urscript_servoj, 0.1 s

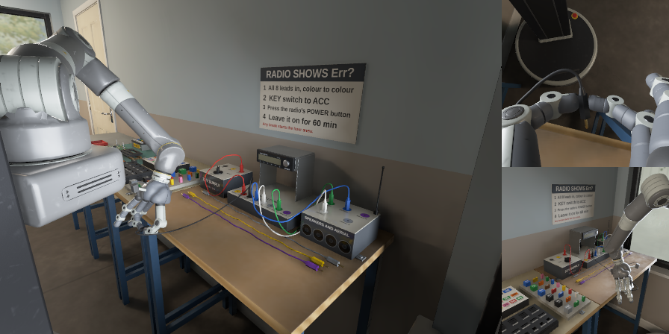R joints -45 70 -41 116 -90 -72 76, 368 92 851, -44 15 -88, 25 97 4, 8, tips 0 -19 158, 30 95 176, 0 12 159, -30 105 173. Torso joints 916. Base. Camera -263 -507 1323, 90 32 -29, 34 -94 1
servoj([-0.7927, 1.2289, -0.7230, 2.0272, -1.5779, -1.2593, 1.3187])
rq_move(241)
set_thumb([0.000, -0.019, 0.158])
set_index([0.030, 0.095, 0.176])
set_middle([0.000, 0.012, 0.159])
set_ring([-0.030, 0.105, 0.173])
set_torso([0.916])
set_base([0.000, 0.000, 0.0000])

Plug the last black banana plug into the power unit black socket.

servoj([-0.7113, 1.2825, -0.7029, 1.9001, -1.6351, -1.4024, 1.4393])
rq_move(255)
set_thumb([0.000, -0.014, 0.155])
set_middle([0.000, 0.004, 0.155])
set_ring([-0.030, 0.108, 0.170])
set_torso([0.917])
set_base([0.000, 0.000, 0.0002])
